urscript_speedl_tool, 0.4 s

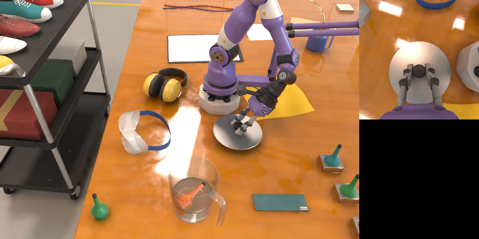R 181 708 685, -56 82 -12, -22 0 98, 26. Camera 762, 0 70 71, 100 0 0

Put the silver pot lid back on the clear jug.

speedl(in_tool([0.129, -0.026, -0.148, 0.19, -0.01, -0.27]), a=5)
rq_move(252)
